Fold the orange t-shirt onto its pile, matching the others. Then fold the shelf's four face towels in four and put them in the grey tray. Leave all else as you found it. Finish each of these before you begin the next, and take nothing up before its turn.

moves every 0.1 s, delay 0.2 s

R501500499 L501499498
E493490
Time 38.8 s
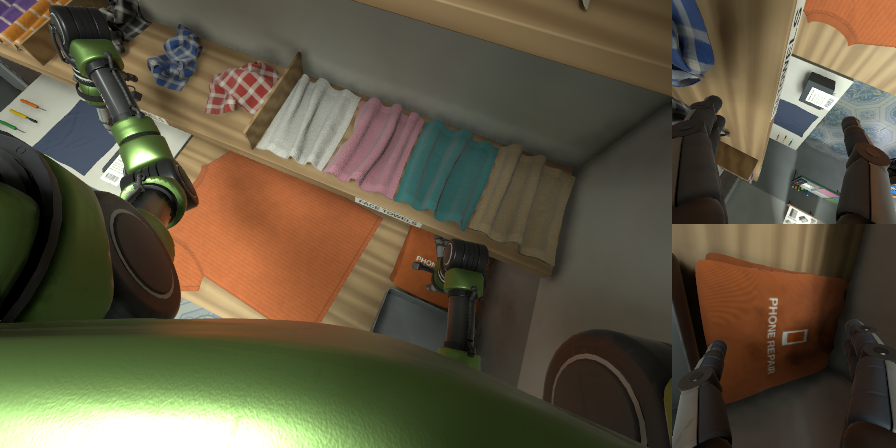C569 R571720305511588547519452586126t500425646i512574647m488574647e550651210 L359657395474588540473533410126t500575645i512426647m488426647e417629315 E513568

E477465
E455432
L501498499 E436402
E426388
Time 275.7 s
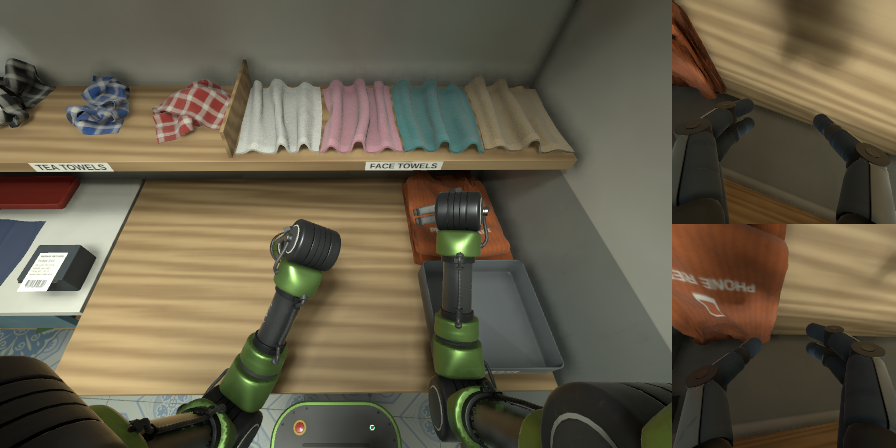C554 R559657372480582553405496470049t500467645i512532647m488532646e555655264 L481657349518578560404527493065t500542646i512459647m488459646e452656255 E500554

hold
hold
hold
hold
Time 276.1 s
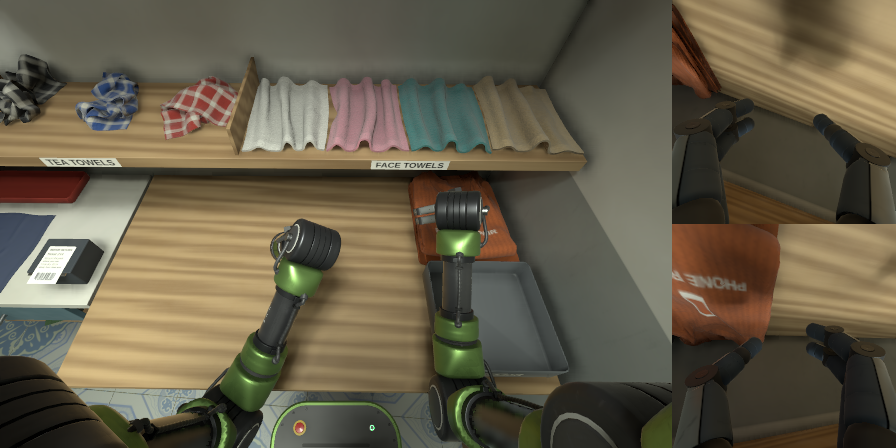C554 R565657375480582553404495471049t500467645i512532647m488532646e558655266 L486657353518578560404527494065t500542646i512459647m488459646e455655258 E500554

hold
hold
hold
hold
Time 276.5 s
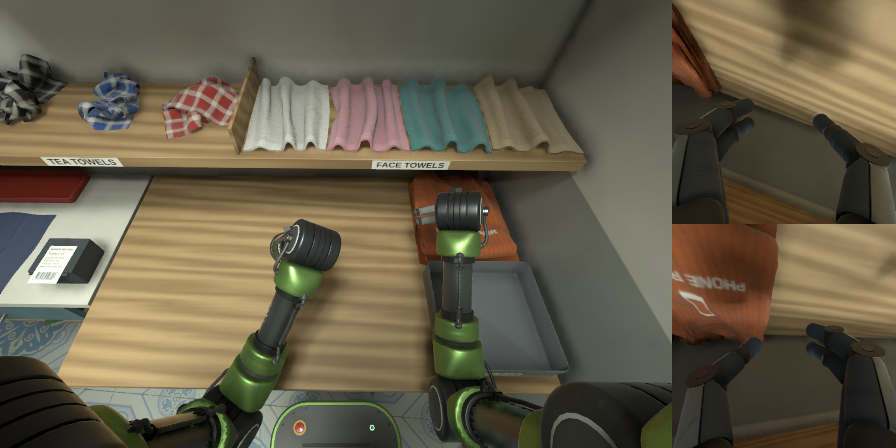C554 R562657372480582553404496472049t500467645i512532647m488532646e556655264 L484657351519578560404527495065t500542646i512459647m488459646e452656257 E500554

hold
hold
R497499498501501502500t500498500i500502500m500502500 L501499499501499499500t500496500i500504500m500504500
R494499499501502505500 L502500501501499497500t500495500i500505500m500505500
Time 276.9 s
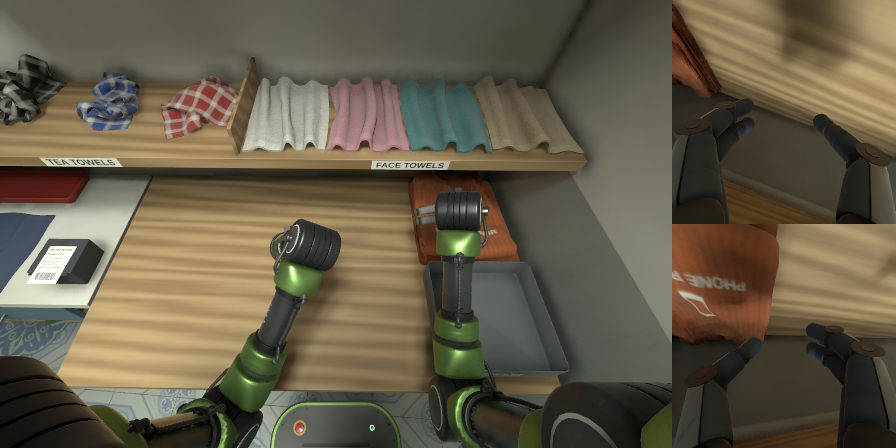C554 R562657372480582553404496472049t500467645i512532647m488532646e555655263 L484657350519578560404527495065t500542646i512459647m488459646e452656256 E500554

R490500498502504508500 L505501502502498495500t500495500m500505500
R487500498503506511500 L506501503503496492500t500496500
R483500497504508515500 L508501504504495490500t500487498i500510499m500510499
R481500496504510518500 L509501505504494488500t500495499i500504499m500503500
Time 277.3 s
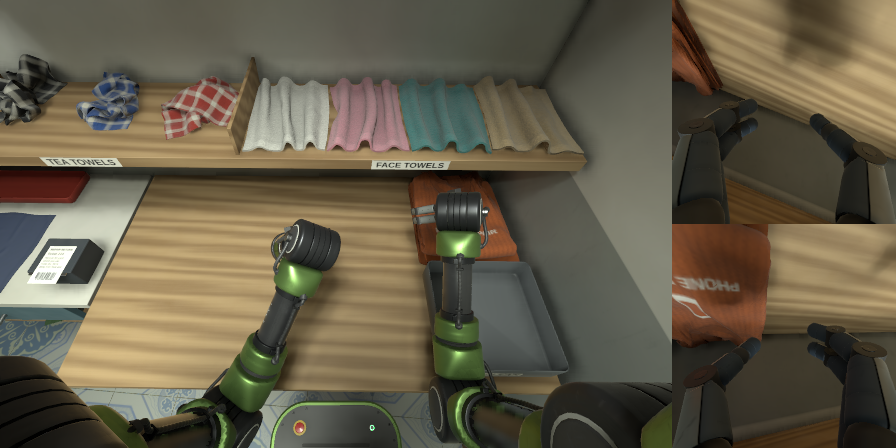C554 R560658372477580555404491474052t500465645i512534647m488534646e555655263 L485658351520576561405530494057t500537646i512463647m488464646e452656256 E500554

R479500496504511520500 L510501505504494487500t500501500i500501500m500500501
R479500496504511521500 L510501505504493486500i500497501m500497501
R480500496503512521500 L510501506504493486500
R481500495503512521500 L509501506503492486500i500498500
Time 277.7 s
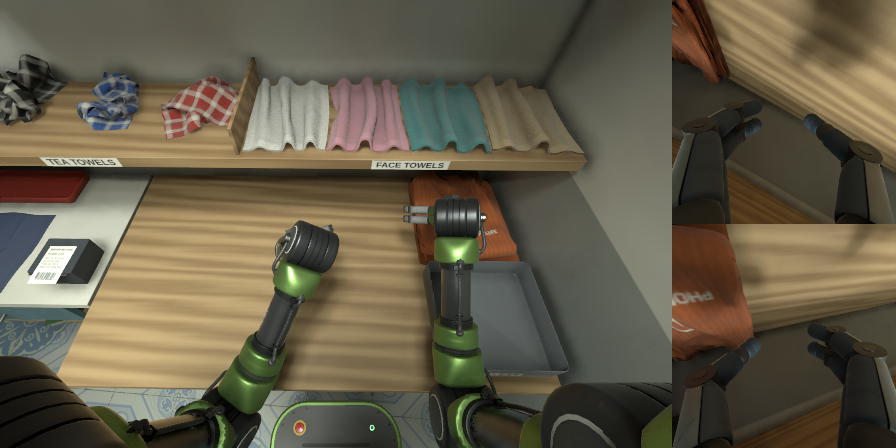C554 R553658371468571562406470485052t500465645i512534647m488534646e555656259 L488658354526570567411544488049t500534645i512467647m488467647e451656255 E500554

R482500495502512520500 L509501505503492486500
R482500494502512520500 L508501505503492485500
R483500494501513520500 L508502505503491485500
R484500494500514520500 L507502505502491485500
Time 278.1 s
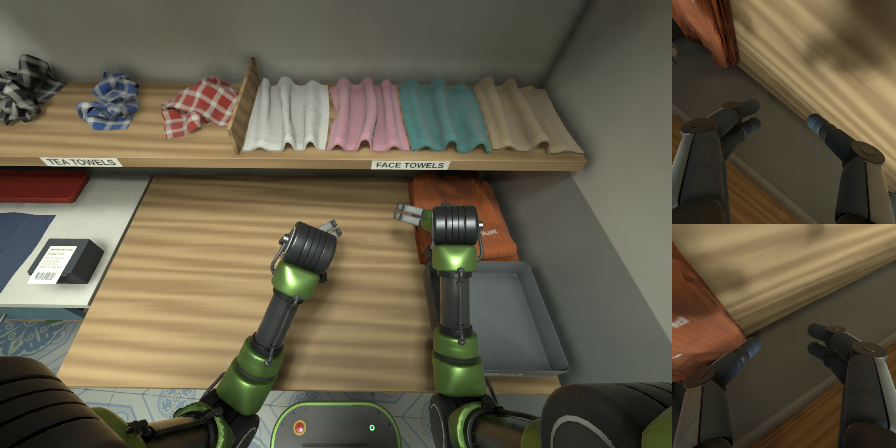C554 R547658370462561569413450496052t500465645i512534647m488534646e555656255 L492658356531563571420558483052t500535645i512465647m488466647e451656255 E500554

R486500493499514520500 L507501504501491485500
R487501493499514520500 L507501503501491485500
R488501492498514520500 L506501503501490484500
R489501491498514519500 L506502503500490484500
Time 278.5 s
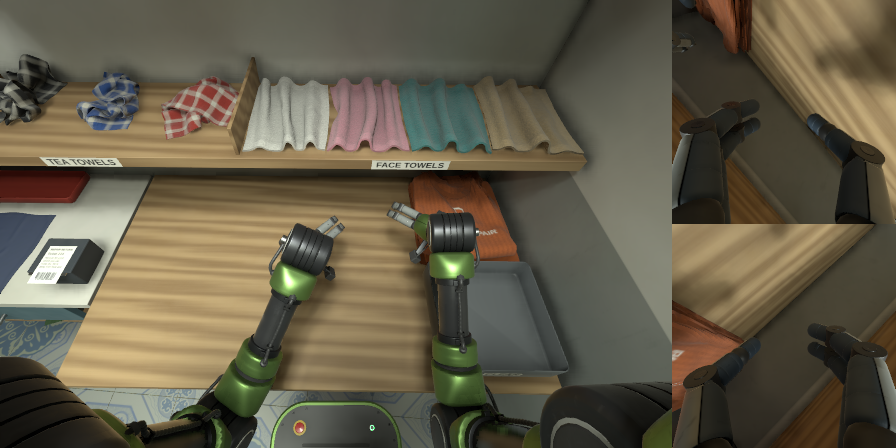C554 R542658369460553575427432509052t500465645i512534647m488534646e555657252 L494659358533556576433571476052t500535645i512465647m488466647e450657254 E500554

R490501490497514519500 L505502502499490484500
R491502490496514518500 L505502502499490484500
R492503490495515518500 L504502502499489485500
R492504489495515518500 L504503501498489485500
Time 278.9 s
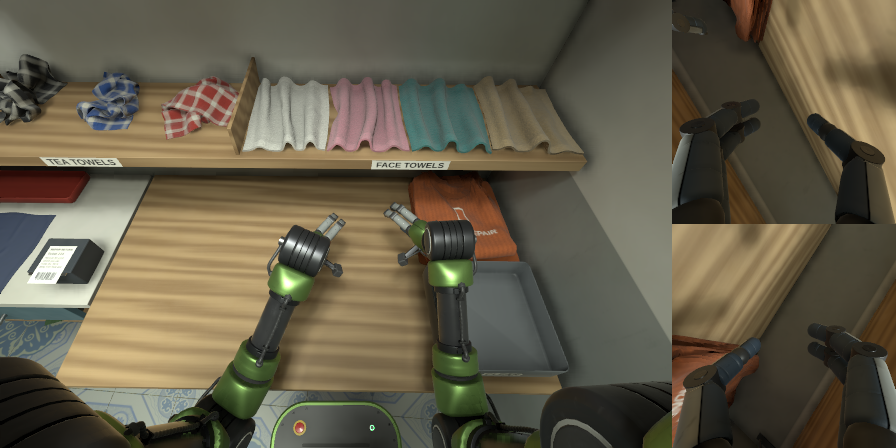C554 R539658366462547580445419521052t500465645i512534647m488534646e555657248 L496659359534551579450581470052t500535645i512465647m488466647e449657253 E500554

R493505488494515518500 L503503501498489484500
R493505487494515517500 L503503500497489484500
R495505488494514515500 L503503500497489486500
R496505489495512513500 L502503500497491488500
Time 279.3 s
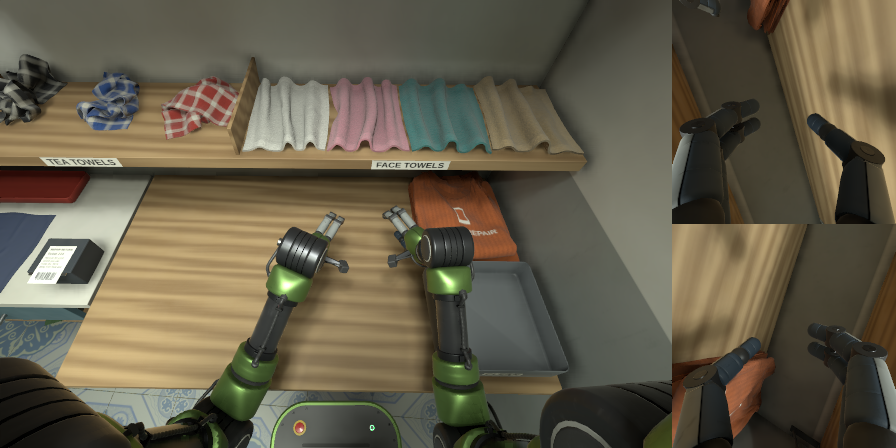C554 R537660363467545583467412534052t500465645i512534647m488534646e555657245 L497661360532547582468587463052t500535645i512465647m488466647e448657252 E500554

R497504491496510511500 L501503500498493490500
R498504493496507508500 L501502499499495493500
R498502495 L500501499499497495500
R499501497499502502500 L500500499
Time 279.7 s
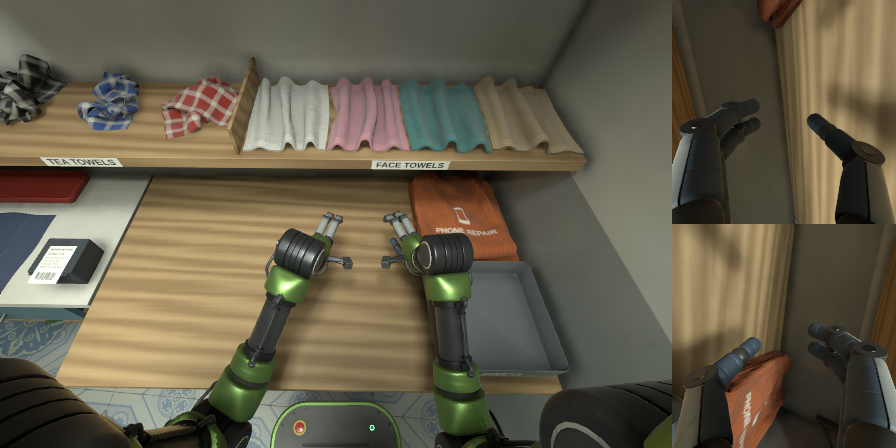C554 R536661360471545585483411542052t500465645i512534647m488534646e555657242 L498662360530545584483589458052t500535645i512465647m488466647e448657251 E500554

hold
hold
hold
hold
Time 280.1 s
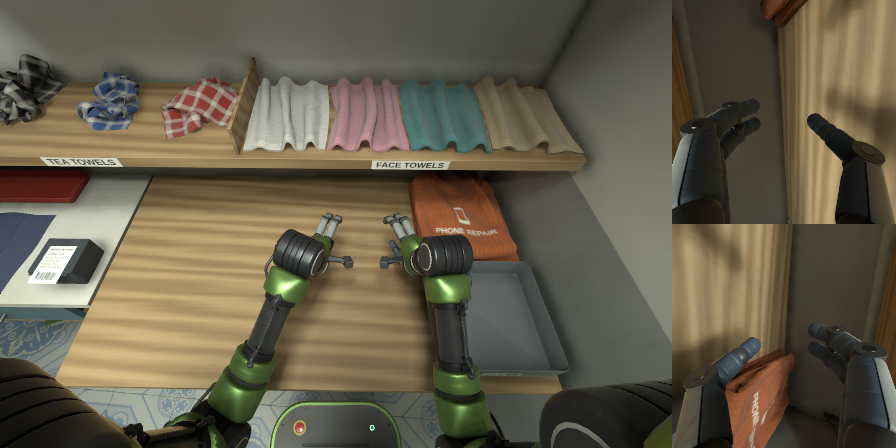C554 R536662360472545585485411543052t500465645i512534647m488534646e556657242 L498662360530545584485589457052t500535645i512465647m488466647e448657251 E500554

R500496499 L500496499
R500491499e500492501 L500491499e500492500
R500484499e500484501 L500484499e500484500
R500477499e500476501 L500477499e500476500
R499471499e500473502 L500471498e500473501
R499466499e500472503 L499466498e501472502
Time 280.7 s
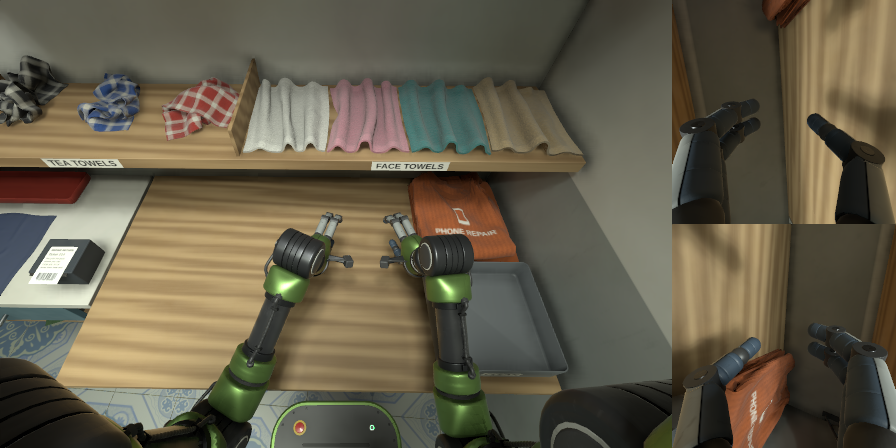C555 R536660358472545585485411543052t500465645i512534647m488534646e555655240 L498660359530545584485589457052t500535645i512465647m488466647e448654250 E500554

R499467499e500472503 L499467499e501472502
R500469499e500472502 L500469500e501472502
R500471499e500472501 L500471500e501472501
R500471499e500472501 L500471499e500472501
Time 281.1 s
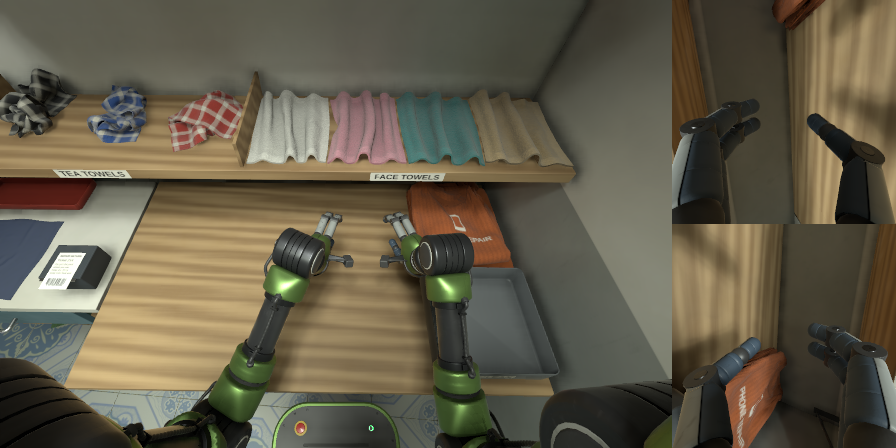C555 R530660358472545585486411543052t500465645i512534647m488534646e549656241 L492660359530545584485589457052t500535645i512465647m488466647e442655251 E500554

R500472499e500472501 L500472499e500472500
R500471499e500472501 L500471499e500472500
R500471499e500472501 L500471499e500472500
R500471499e500472501 L500471499e500472500
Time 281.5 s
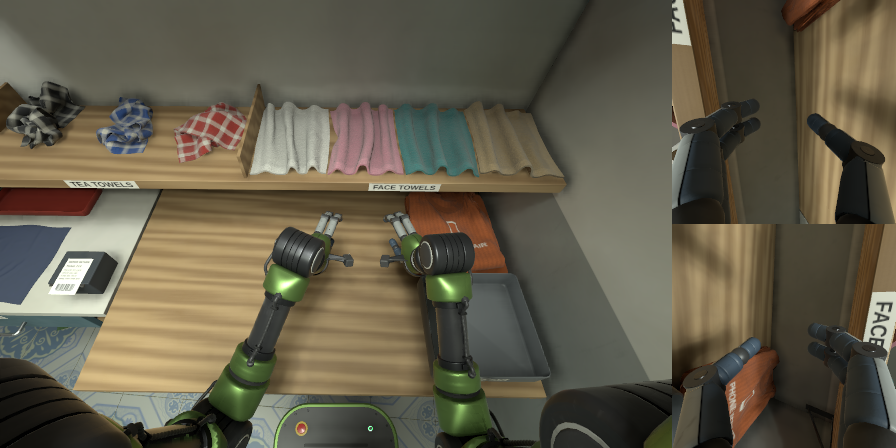C555 R537660359470545584484411542052t500465645i512534647m488534646e559656243 L499660358528545585486589457052t500535645i512465647m488466647e452656249 E500554

R500472499e500472500 L499472499e500472499
R500471499e500472501 L499471499e500472500
R499472499e500472500 L499472499e500472500
R499472499e500472500 L500472498e500472500
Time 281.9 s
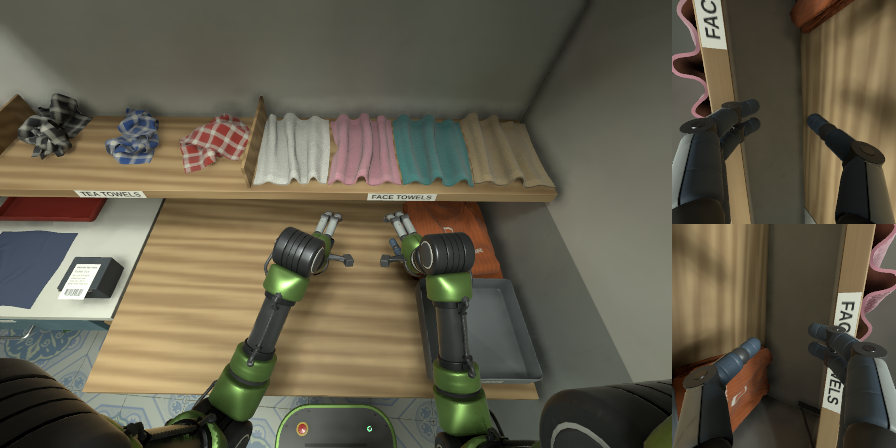C554 R534657360472545585485411543052t500465645i512534647m488534646e554653243 L496657360530545584485589457052t500535645i512465647m488466647e447653252 E500554

R499472499e500472500 L500472499e500472500
R500472498e500472500 L500472499e500472500
R500473498e500472500 L500473499e500472499
R500477499e500472498 L500477499e499472498
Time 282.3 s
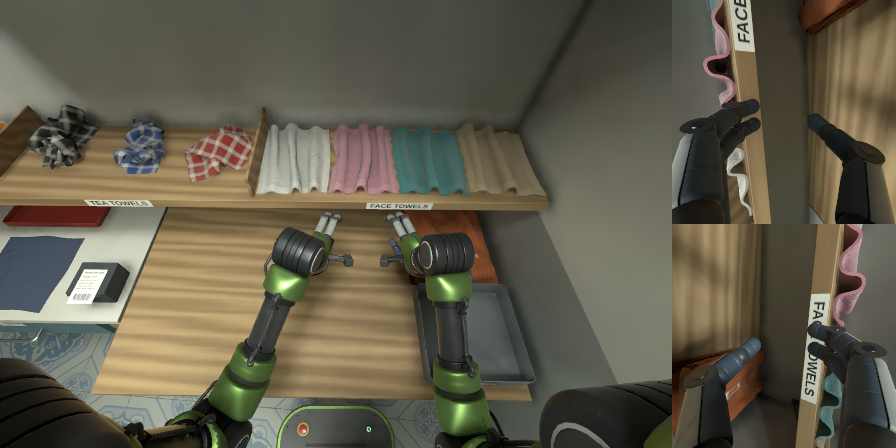C555 R535657358472545585486411543052t500465645i512534647m488534646e554653241 L497657358530545584485589457052t500535645i512465647m488466647e447652250 E500554

R500482499e500477498 L500483498e499477497
hold
L499495499
hold
